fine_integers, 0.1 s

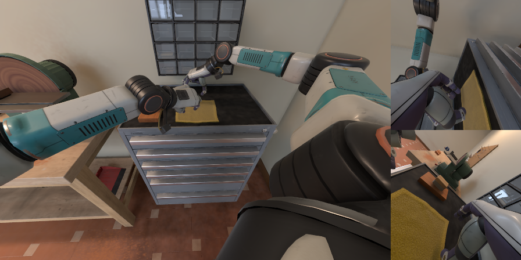R 531 -511 81, 24 -8 -97, 84 51 17, 74, tips 15 3 122, 24 92 122, 6 92 123, -9 31 78, -18 32 70. L 423 -368 88, 48 -45 -75, 46 86 -23, 32, tips 15 -25 122, 23 -71 123, 6 -71 123, -9 -31 78, -18 -32 70. Camera 104 -62 362, 51 -55 -66, -73 -68 0
53098,-51067,8051,14339,25068,760,7427,1513,290,12157,2351,9211,12188,604,9224,12277,-868,3142,7813,-1839,3224,7029,42296,-36793,8793,5046,24334,-4940,3155,1521,-2457,12188,2349,-7126,12284,646,-7098,12282,-861,-3134,7825,-1819,-3200,7012

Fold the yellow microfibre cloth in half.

52581,-52399,7999,12815,25567,-526,7429,1502,311,12140,2357,9204,12164,608,9205,12277,-878,3139,7726,-1750,3192,7005,42011,-38505,8252,6039,23839,-4496,3151,1531,-2424,12195,2379,-7178,12295,644,-7117,12288,-868,-3147,7869,-1759,-3221,7036
